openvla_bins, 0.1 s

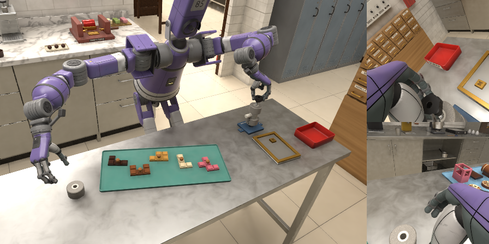R -422 167 979, 39 80 46, -19 56 -81, 70, tips 15 4 124, 24 89 126, 7 89 125, -10 40 67. L 347 -114 1332, -8 81 58, -99 -1 -12, 27, tips 16 -26 124, 24 -70 125, 5 -66 124, -10 -43 56. Base. Camera 833, 8 -81 -58

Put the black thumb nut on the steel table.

128 128 128 128 128 128 185 128 128 128 128 128 128 128 128 128 128 128 128 134 121 128 128 130 131 31 128 132 131 129 126 130 128 125 130 128 128 128 128 128 128
